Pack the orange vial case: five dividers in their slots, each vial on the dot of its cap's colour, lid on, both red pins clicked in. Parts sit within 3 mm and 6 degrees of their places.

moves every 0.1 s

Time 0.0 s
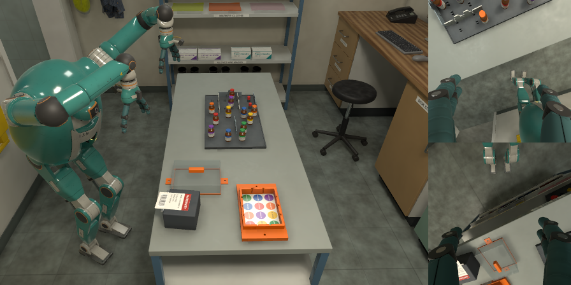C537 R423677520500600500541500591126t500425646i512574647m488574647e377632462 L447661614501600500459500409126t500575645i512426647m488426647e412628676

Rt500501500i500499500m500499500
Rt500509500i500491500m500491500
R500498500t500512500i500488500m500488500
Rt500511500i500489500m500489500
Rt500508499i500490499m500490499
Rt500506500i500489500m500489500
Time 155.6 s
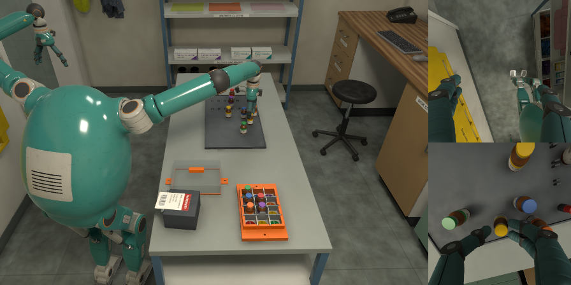C537 R545713587500600500525500597027t500477646i512522646m488522646e503639527 L306661622500600501597500476126t500575645i512426647m488426647e251628577

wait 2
Rt500505500i500496500m500496500
hold
Rt500505500i500496500m500496500
Rt500504500i500496500m500496500
Rt500502499i500499500m500499500
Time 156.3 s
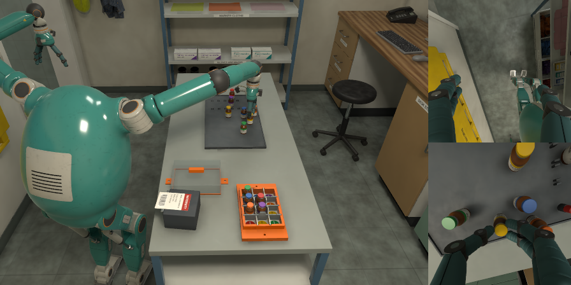C537 R545712587500600500525500597017t500483646i512517646m488518646e503639527 L306661622500600501597500476126t500575645i512426647m488426647e251628577

Rt500506498i500496499m500496499
Rt500510496i500493498m500493498
Rt500512495i500491497m500491497
Rm500491497
Rt500511496i500491497m500490497
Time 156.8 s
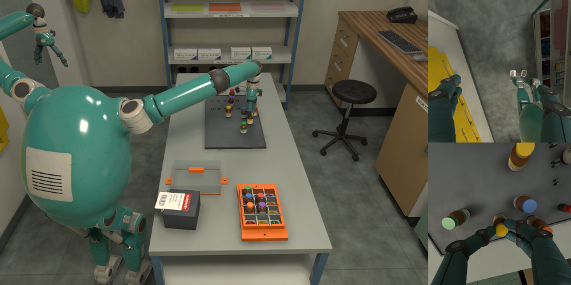C537 R545712587500600500525500597013t500486644i512516646m488517646e503639527 L306661622500600501597500476126t500575645i512426647m488426647e251628577

hold
hold
R500491500i500492497
R500479500
R500465497
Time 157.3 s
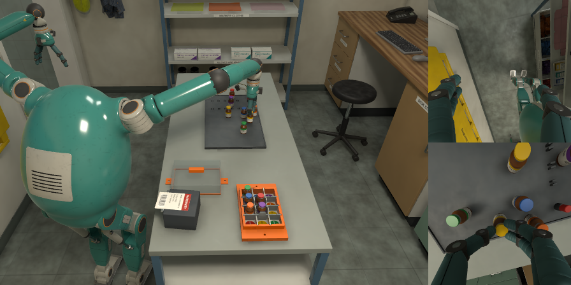C537 R545708587500600500524500597013t500486645i512515646m488516646e503638526 L306661622500600501597500476126t500575645i512426647m488426647e251628577

R500457491t500509497i500493498m500491497
R501463475500501500500m500492497
R502476458i500494498
R503490448499502500500t500508497
R503497446499503500500i500495498m500493498
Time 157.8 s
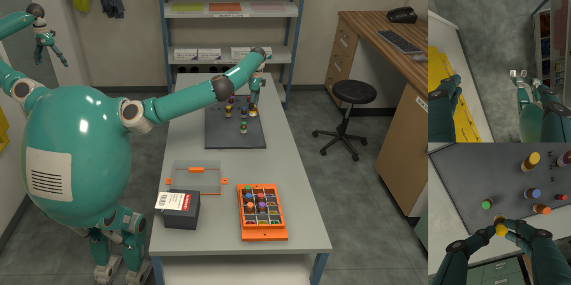C537 R545693572500600500526500596013t500485645i512515646m488516646e506639508 L306661622500600501597500475126t500575645i512426647m488426647e251628577

R502500445499503500500t500507497m500494498
R502500445500503500500
R503500445500503500500t500506498i500496499e498529457
R503501445499503500500e493519459
R502501445499503501500t500507497i500495498e489507460
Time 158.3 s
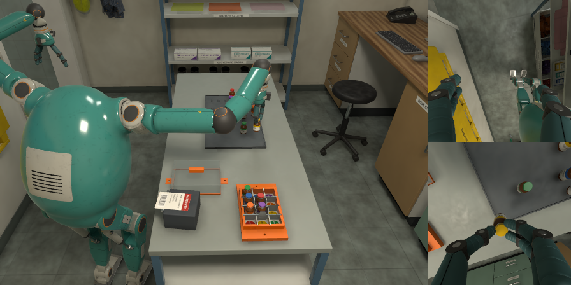C537 R547693542501600501532499595014t500485645i512515646m488516646e507655482 L306661622500600501597500476126t500575645i512426647m488426647e251628577

R502500446499503501500e485498460
R502499445499503500500e482496460
R502499446499503500500e482502464
R502500446500503500500t500508497m500492497e483507468
R503500446500503500500t500509497i500494498e482508470
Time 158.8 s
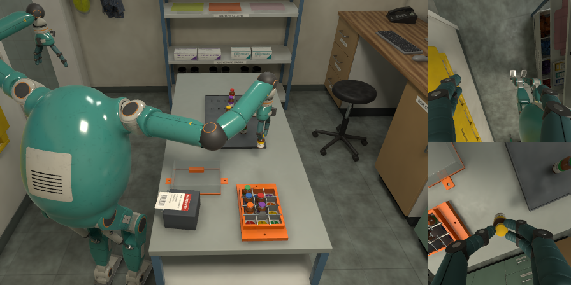C537 R548693513500600500537500593013t500485645i512515646m488516646e498657462 L306661622500600501597500476126t500575645i512426647m488426647e251628577

R503500445499503500500
R502501445499504500500
R502500446
R502500446500503500500
R503500446500503501500
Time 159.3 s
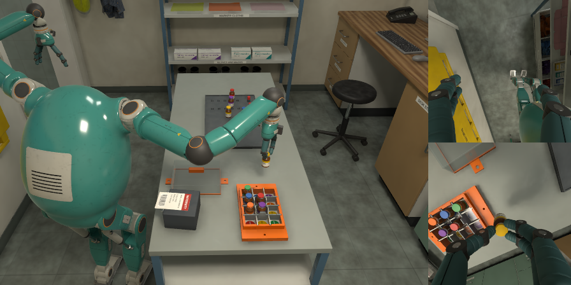C537 R549693486500600500542500591013t500485645i512515646m488516646e488660448 L306661622500600501597500476126t500575645i512426647m488426647e251628577

R503500445499503500500
R502500446499503500500t500507497i500495498m500493497
R502501446499503500500
R503502447500503500500
R503505449500503500500t500509497
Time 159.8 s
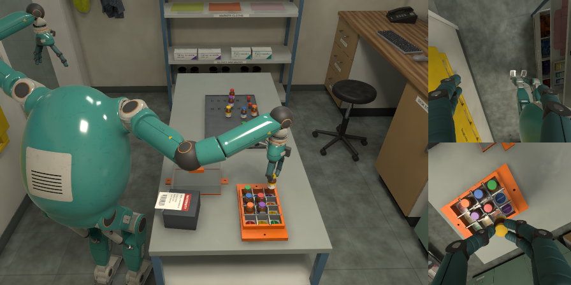C537 R550693454499600500547500588013t500485645i512515646m488516646e481659442 L306661622500600501597500476126t500575645i512426647m488426647e251628577

R502510461t500510496i500494498m500492497
R501513476t500511496i500493498m500491497
R501509489
hold
Rt500510496
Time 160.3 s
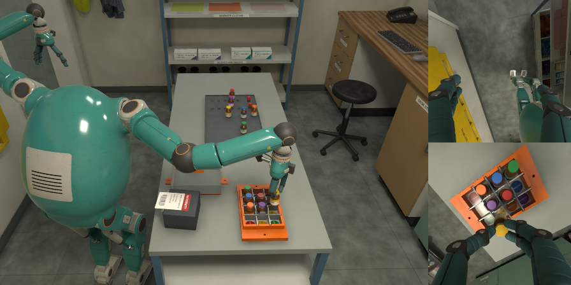C537 R551697442499600500549501587013t500485645i512515646m488516646e480659440 L306661622500600501597500476126t500575645i512426647m488426647e251628577

R500500501
Rt500508497i500494498m500492498
hold
R500504500
R500512500501500500500t500507497i500495498m500493497
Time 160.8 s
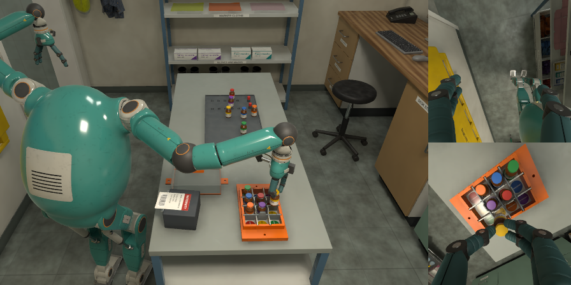C537 R551698442499600500549501587013t500485645i512515646m488516646e479660440 L306661622500600501597500476126t500575645i512426647m488426647e251628577

R501520499501500501500
R501526499501501501500t500506498i500496499
R501526500t500507497
R500522500t500509496i500494498m500492497
R500516500
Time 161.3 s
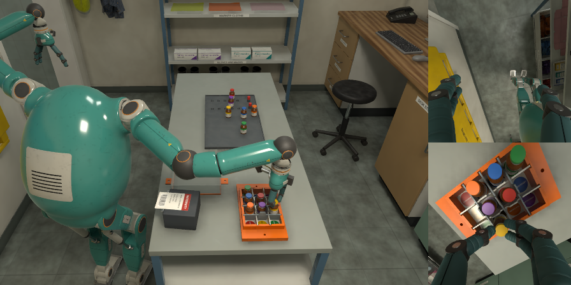C537 R551709442498600501549500587013t500485645i512515646m488516646e479667440 L306661622500600501597500476126t500575645i512426647m488426647e251628577

R500511500
R500506500t500510496i500493497m500491497
R500502500t500511496i500492497
R500502500m500491497
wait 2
R500500500
hold
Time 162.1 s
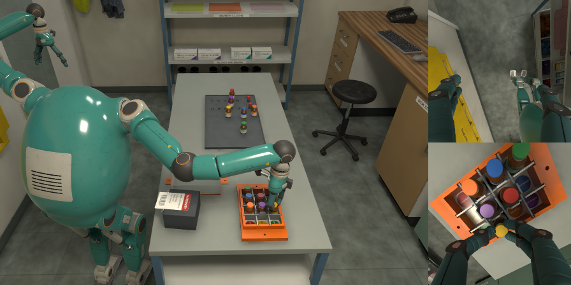C537 R551713442499600501549500587013t500485645i512515646m488516646e479668440 L306661622500600501597500476126t500575645i512426647m488426647e251628577

hold
hold
R500500500
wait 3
Rt500508497i500495499m500493498
R500501500t500502499i500499499m500498499
R500502500t500499500i500501500m500501500
Rt500498500i500502500m500502500
Rt500497500i500503500m500503500
Rt500496500i500504500m500504500
Ri500504500m500504500
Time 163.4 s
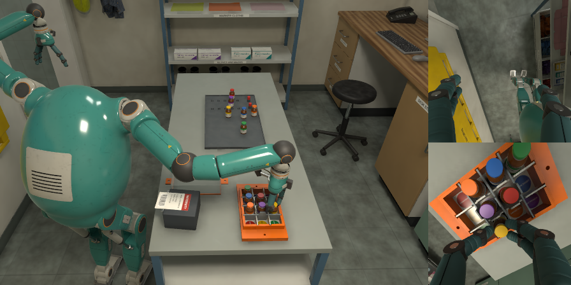C537 R551713442498600501549500587020t500481645i512518646m488519646e479668440 L306661622500600501597500476126t500575645i512426647m488426647e251628577

Rt500496500m500502500
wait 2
Rt500499500i500501500
hold
R500498500i500501501m500500501
R500490500
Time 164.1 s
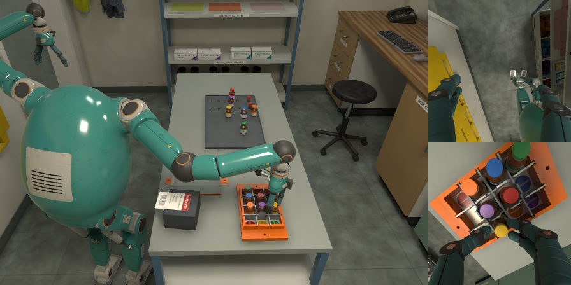C537 R551713442498600501549500587027t500477645i512521646m488522646e479668440 L306661622500600501597500476126t500575645i512426647m488426647e251628577

R500481504
R499475517
R497475532
R496483544
R495493550
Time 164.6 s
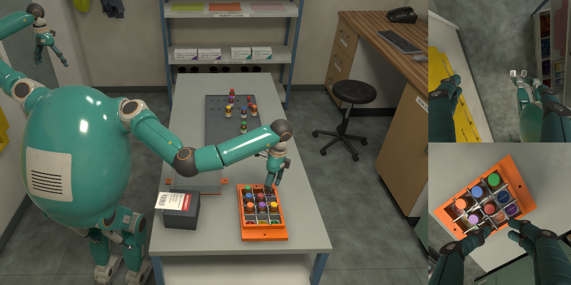C537 R550702457499600501549500587027t500477645i512522647m488522647e480664441 L306661622500600501597500476126t500575645i512426647m488426647e251628577

R495498552
R496499552e509493508
R496500553e510489509
R495500553
R495500553
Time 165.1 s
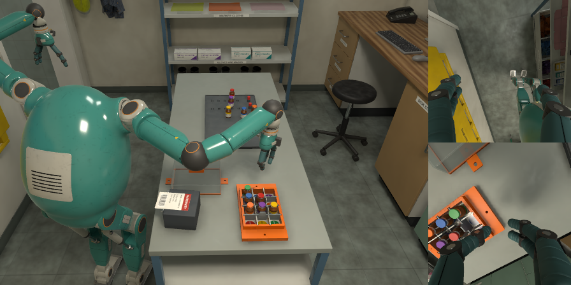C537 R547702485499600501549500587027t500477645i512522647m488522647e486662446 L306661622500600501597500476126t500575645i512426647m488426647e251628577

R495500553500499500500
R495500553
R496500552
R496499552
R496499553
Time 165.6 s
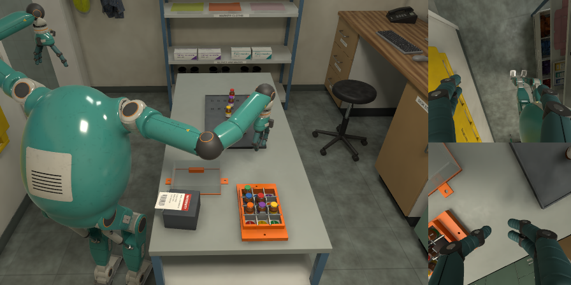C537 R545702513499600500549500587027t500477645i512522647m488522647e496661458 L306661622500600501597500476126t500575645i512426647m488426647e251628577

R495500553
R495500553e517488532
R495499552e515485533
R495499552e514484536
R495500553
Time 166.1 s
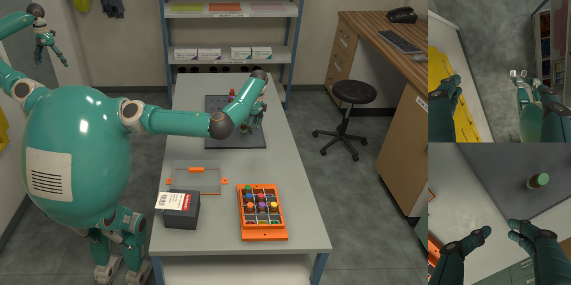C537 R542701542499600500549500587027t500477645i512522647m488522647e505655476 L306661622500600501597500476126t500575645i512426647m488426647e251628577

R496500553
R495500553
R495499553
R495499553
R495500553
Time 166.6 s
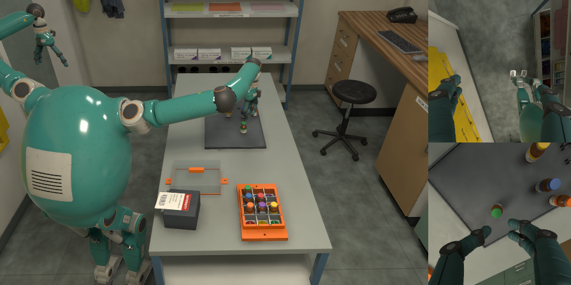C537 R540701568499600500549500587027t500477645i512522647m488522647e508643500 L306661622500600501597500476126t500575645i512426647m488426647e251628577

R495501552
R495501553
R495502552
R496505549e485502556
R497511536e488508541
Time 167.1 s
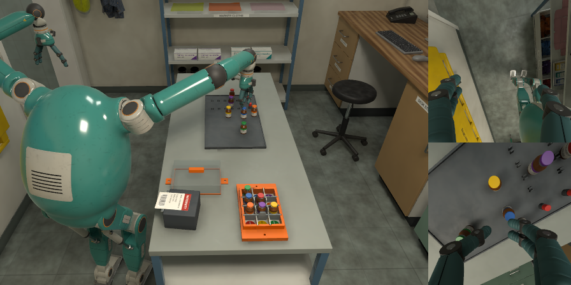C537 R537703597499600500549500587027t500477645i512522647m488522647e500636531 L306661622500600501597500475126t500575645i512426647m488426647e251628577

R497513523
R499507510
R500502503
hold
hold
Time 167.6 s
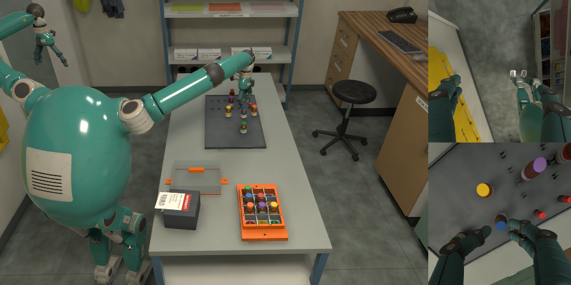C537 R537706601500600501549500587027t500477645i512522647m488522647e498638538 L306661622500600501597500476126t500575645i512426647m488426647e251628577

R503509499499500500500
R505517499
R503518499
R501513500500500499500
R500507500
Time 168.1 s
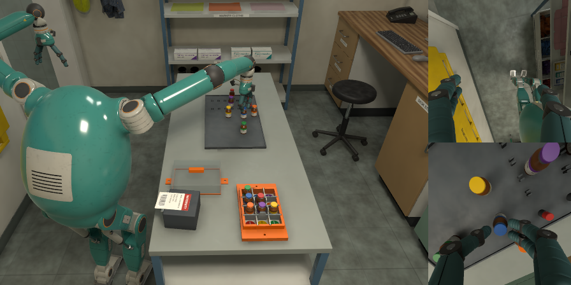C537 R538713601500600500549500587027t500477645i512522647m488522647e498641540 L306661622500600501597500476126t500575645i512426647m488426647e251628577

hold
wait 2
Rt500505500i500494500m500494500
hold
Ri500494500m500494500
Ri500498499m500498499
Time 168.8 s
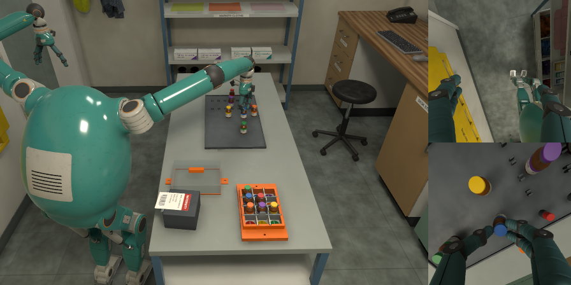C537 R538713601500600500549500587019t500481645i512517647m488517647e498641539 L306661622500600501597500476126t500575645i512426647m488426647e251628577

Rt500505498i500495498m500495498
Rt500509496i500493497m500493497
Rt500506498i500496499m500496499
Ri500495499m500496499
Rt500507498i500494498m500495498
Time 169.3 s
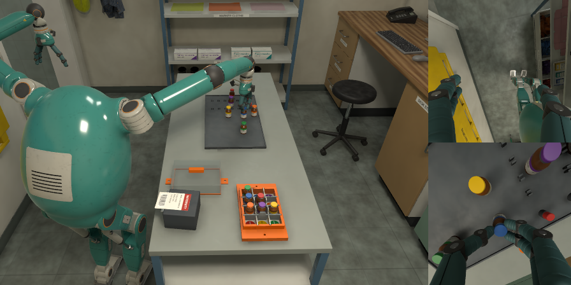C537 R538713601500600500549500587014t500483645i512515646m488514646e498641539 L306661622500600501597500476126t500575645i512426647m488426647e251628577

Rm500494498
Ri500493498
R500496500t500508497m500494498
R500487500
R500474499t500509497m500493498
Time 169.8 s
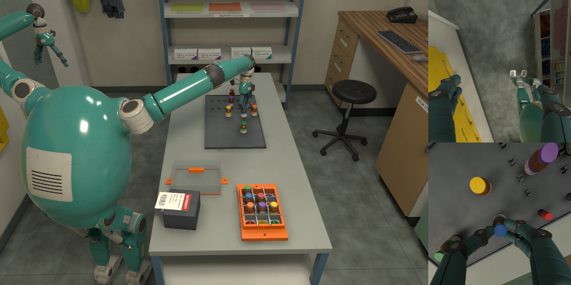C537 R538712601500600500549500587014t500484645i512515646m488514646e498640539 L306661622500600501597500476126t500575645i512426647m488426647e251628577

R500461497
R501458487i500492498
R501466470t500509497i500492497
R502480456m500492497
R502492449m500493497
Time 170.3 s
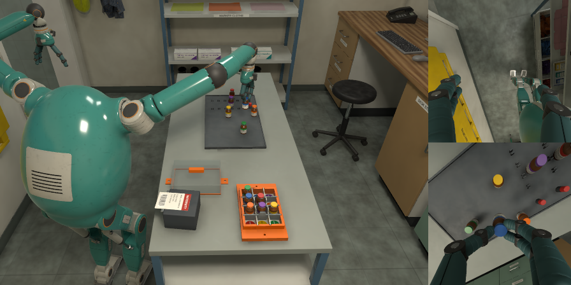C537 R539693590501600500549500587013t500484645i512515646m488514646e502634525 L306661622500600501597500476126t500575645i512426647m488426647e251628577

R501499447i500493497
R501500447
R501500448e509529448
R501500447e505530453
R501500446t500510496i500492497m500493497
